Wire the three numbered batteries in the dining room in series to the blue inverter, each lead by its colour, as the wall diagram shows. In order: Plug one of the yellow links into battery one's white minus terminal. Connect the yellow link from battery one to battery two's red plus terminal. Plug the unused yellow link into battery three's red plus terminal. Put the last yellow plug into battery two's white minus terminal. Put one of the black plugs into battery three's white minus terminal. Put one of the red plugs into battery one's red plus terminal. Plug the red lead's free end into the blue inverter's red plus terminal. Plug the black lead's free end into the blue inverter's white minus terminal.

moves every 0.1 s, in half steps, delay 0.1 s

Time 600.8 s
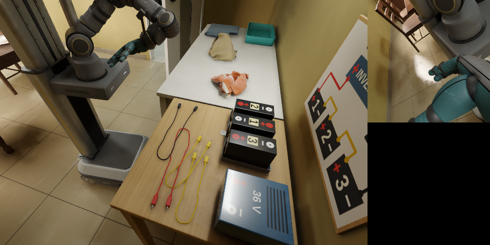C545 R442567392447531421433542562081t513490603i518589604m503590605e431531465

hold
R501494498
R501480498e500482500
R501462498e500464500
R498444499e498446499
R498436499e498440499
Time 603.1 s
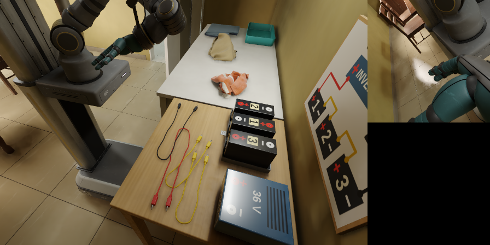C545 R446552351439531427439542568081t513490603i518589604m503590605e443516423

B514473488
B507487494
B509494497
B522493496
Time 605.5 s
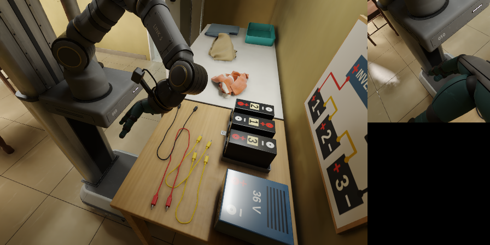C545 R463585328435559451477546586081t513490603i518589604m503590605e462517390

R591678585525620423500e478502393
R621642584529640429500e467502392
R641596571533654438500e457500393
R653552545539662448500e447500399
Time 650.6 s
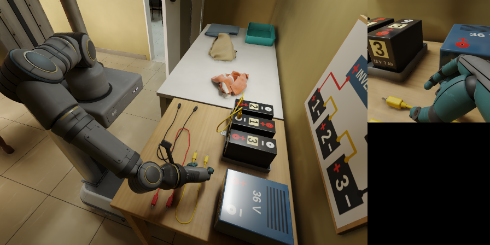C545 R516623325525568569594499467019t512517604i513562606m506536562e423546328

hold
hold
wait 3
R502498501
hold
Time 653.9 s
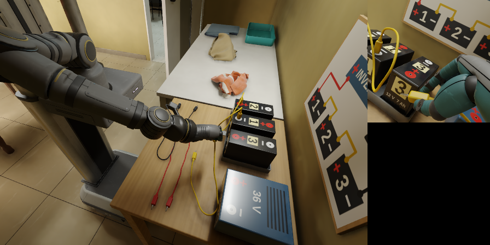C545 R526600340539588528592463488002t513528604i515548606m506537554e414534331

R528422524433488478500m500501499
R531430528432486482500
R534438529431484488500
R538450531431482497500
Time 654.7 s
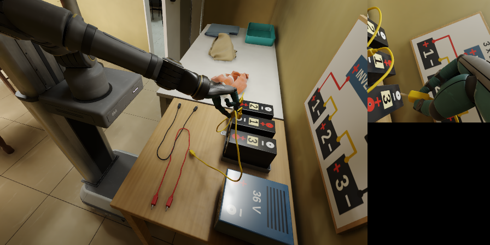C545 R537583346547584472586462534003t513528604i514548605m506538553e423517342

R538532518441488521500t503514495i501486494
R532552508452490518500t503517494i502483493
R521568500466494513500t504520493i503481492
R512570495477496508500t503522491i504479490
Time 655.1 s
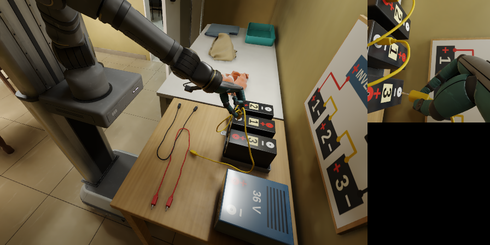C545 R543587349541575448586487549003t514528604i513548605m506538553e437509358

R506562492486498506500t503520492i504481491
R503544495t501512496i502488495
Rt500511497i502489496
R501510498
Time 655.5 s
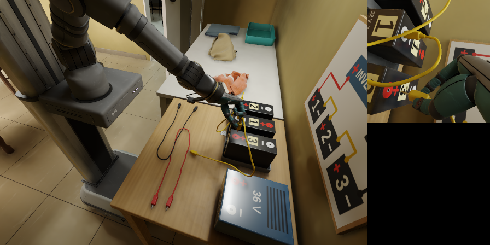C545 R544597348538571441586496551002t515528604i513548605m506538553e444513358

hold
hold
hold
R497508501495500504500
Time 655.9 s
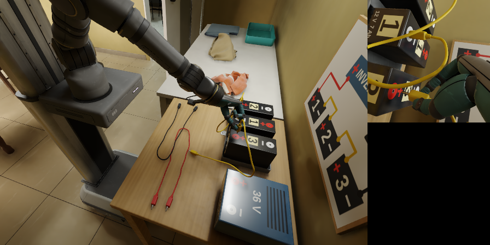C545 R545598348538571441586497552003t514528605i513548605m506538553e445513358

R497514501491500509500
R497516501491500509500
R500514500t500513496i502487495
R500514500
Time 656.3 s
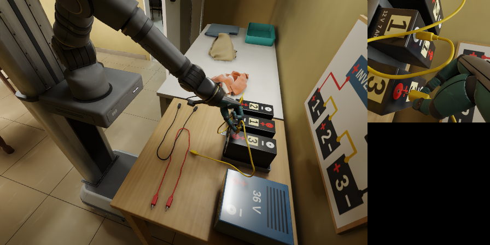C545 R544600348536570438586502552003t514528605i513548605m506538553e447513361

R500514500e504512488
R498512499e502510488
hold
hold
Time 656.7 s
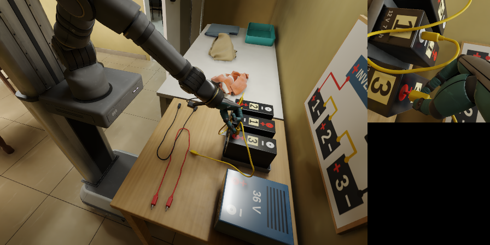C545 R544602348535570438586503551003t514528605i513548605m506538553e448514360

Rt500514495i502486494
Rt501517494i503483493
Rt501519493i503481492
R502504496504500502500t503528487i506473486
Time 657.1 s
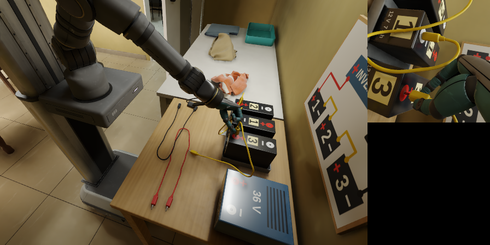C545 R544602348535570438586502551002t513528605i513548605m506538553e448514359

R503510495507500504500t504532483i507468481
R499518493509500505500t504533482i505466479
R497524494508500502500
R496528491t505533482
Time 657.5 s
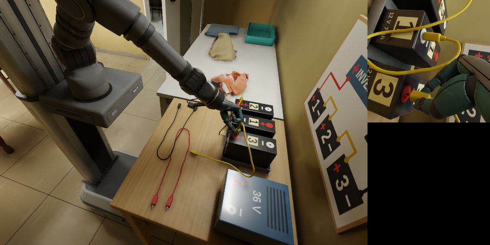C545 R544604348535572440586502552001t512530604i513548605m506538553e448516358

R496530491504500497500
R496530491504500497500
R496526495
R495518497
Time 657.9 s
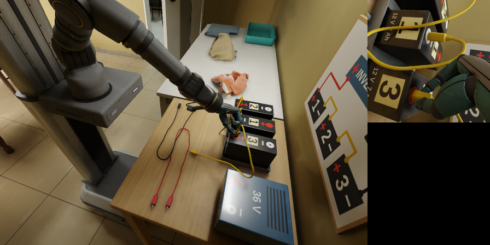C545 R544606347536572441585499552000t511531604i513549606m506538553e448518355

R499508497500500504500
R504500497498500508500
R505496498496500512500t507532482i508464478
R505496498
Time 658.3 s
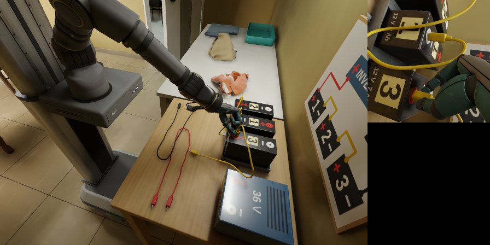C545 R544606348535573441586500552000t511531604i513549606m506538553e448517355

hold
R503498499498500504500
hold
hold
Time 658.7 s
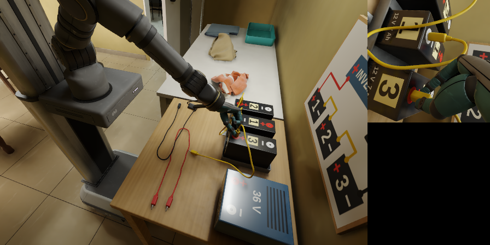C545 R544605348533573440585504552001t512530604i513549606m506538553e449516359

hold
R501498498500500500500t506533482
Rt504524489i505474487m500500502
R500496500t502504498i501495497m500499506
R498494504t500489500i499511499
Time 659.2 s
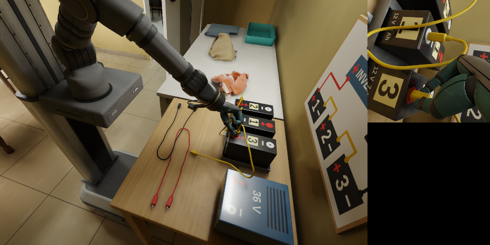C545 R544605348533573440585504552001t512530604i513549606m506538553e449515360

R496486507t500487500i499514499m499499507
R492478516t500487500i499515499
R485466524t500493501i499511500m500499503
R482454529t500498500i500507500m500500502
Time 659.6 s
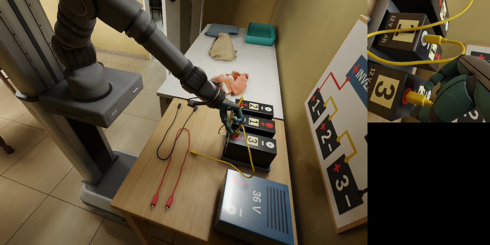C545 R543602350533573440585504552021t513516604i513564604m505537561e448513362

R481442531
R484438530t500501500i500500501
R489442521i500496500
R494454511i500495500
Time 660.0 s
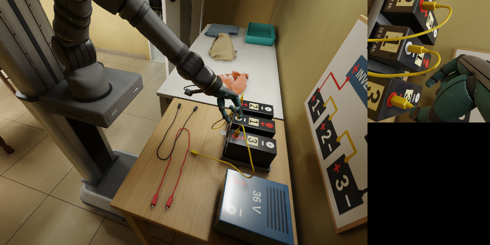C545 R541594354533573440585504552022t513517604i512567605m505537562e445507368

R497470501i500496500
hold
R501494498
R500498500i500499500
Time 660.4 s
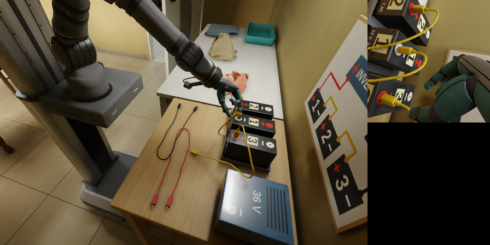C545 R540589355533573440585504552020t513517605i513562605m505537562e442504372

hold
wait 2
R500500500 B500499500
R501500503 B500498500
R501500507 B501496500
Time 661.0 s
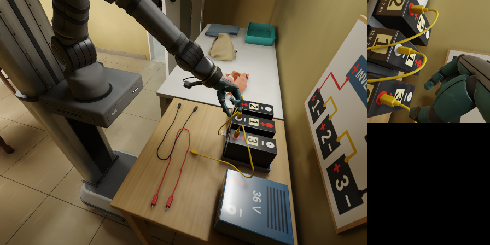C545 R540589355533573440585504552020t513517605i513562605m505537562e442504373

R502500510 B501495500
R502500513 B501494500
R502500517 B501493500
R501498519 B502491500
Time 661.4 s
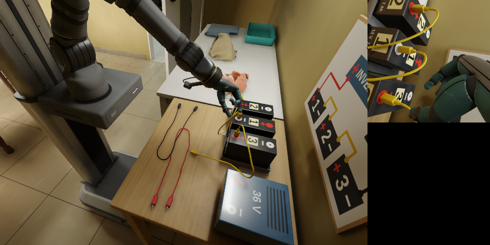C545 R540589355533573440585504552020t513517605i513562605m505537562e442504372

R502500522 B502490500
R504500522e502500508 B502490500
R504500527 B502489499
R502498530 B503488499
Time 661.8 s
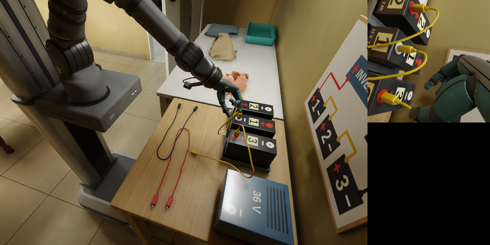C545 R540589354533573440585504552020t513517605i513562605m505537562e442503369

R504500531 B503486500
R503498533 B503485500
R505500534 B503485500
R504498536 B503485500
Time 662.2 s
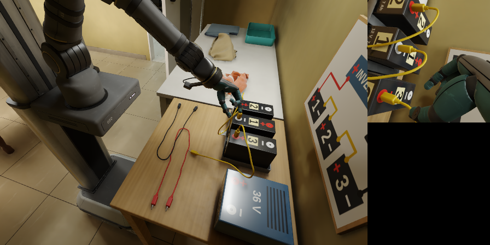C545 R540589354533573440585504552020t513517605i513562605m505537562e442503366

R506500540 B503484500
R505500541 B503483500
R505500541 B503483499
R505500541 B504483499
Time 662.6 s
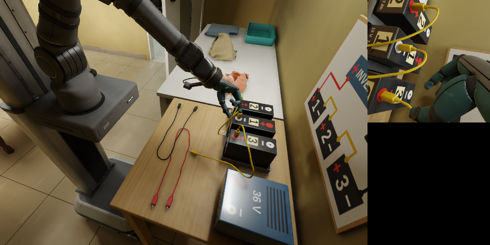C545 R540589354533573440585504552020t513517605i513562605m505537562e442503364

R504500543 B504482500
R504500543 B504482500
R504498543 B503482500
R504498543 B503482499
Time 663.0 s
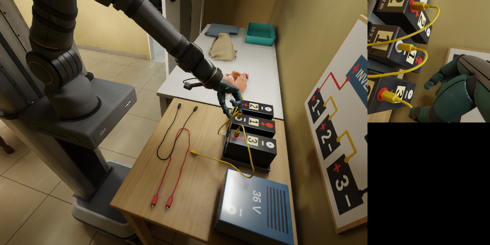C545 R540589353532573440586504552020t513517605i513562605m505537562e443503359

R506498544 B503482500
R505500541 B504482500
R505500541 B504483500
R504500543 B504483499
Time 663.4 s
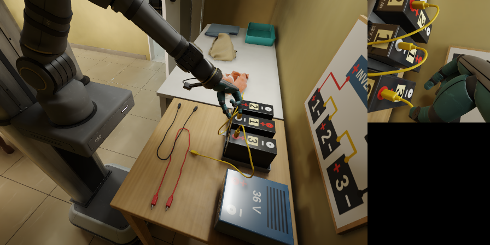C545 R540589353532573440586504551020t513517605i513562605m505537562e443504355

R503498540 B503484500
R503498540 B503484500
R504500536 B503485500
R504500536 B503485499
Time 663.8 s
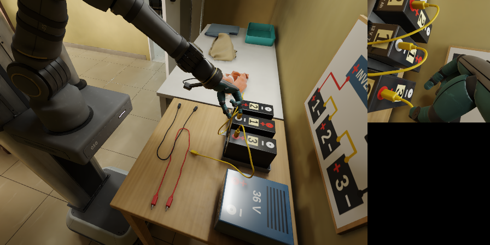C545 R540589353532573440586504551020t513517605i513562605m505537562e443504350

R505500532 B503486500
R504498531 B502487500
R503500529 B502488500
R502500526 B502489500
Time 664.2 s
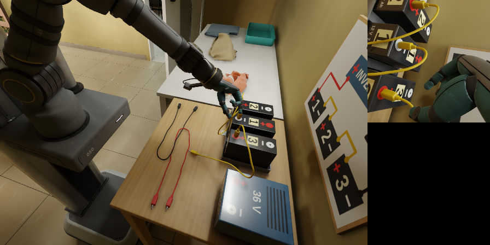C545 R540589353532573440586504551020t513517605i513562605m505537562e444505346

R503498524 B502490500
R504498522 B502491500
R503498520 B502492499
R502500517 B501494500
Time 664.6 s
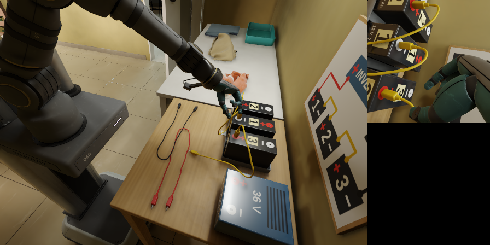C545 R540589353532573440586504551020t513517605i513562605m505537562e444506343

R502500513 B501495500
R501500512 B501496500
B501497500
hold
